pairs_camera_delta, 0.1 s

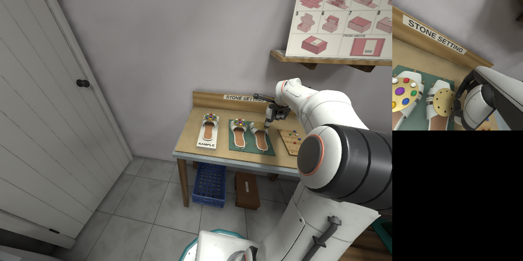R 415 -35 770, 0 77 64, 54 -53 65, 0, tips 24 50 155, 27 77 157, 9 63 92, -14 60 82, -31 59 74. Base. Camera 1364, 0 -77 -64

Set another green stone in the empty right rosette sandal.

position x=-1 y=+2 z=+2 thumb thumb_x=+1 thumb_y=+4 thumb_z=-2 index index_x=+1 index_y=-4 index_z=-2 middle middle_x=+0 middle_y=+0 middle_z=+0 ring ring_x=+0 ring_y=+0 ring_z=+0 little little_x=+0 little_y=+0 little_z=+0
